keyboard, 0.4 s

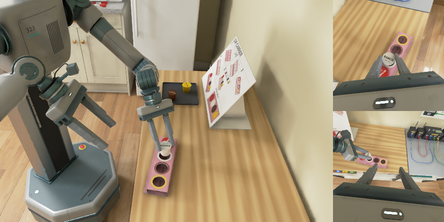R -162 540 543, 64 77 -6, -9 0 -100, 80. L 10 744 690, 27 83 -49, -88 1 -48, 46. Base. Camera 834, 1 64 77, 100 -2 0

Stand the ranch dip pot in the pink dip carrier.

L> a2 f29 s1 x3
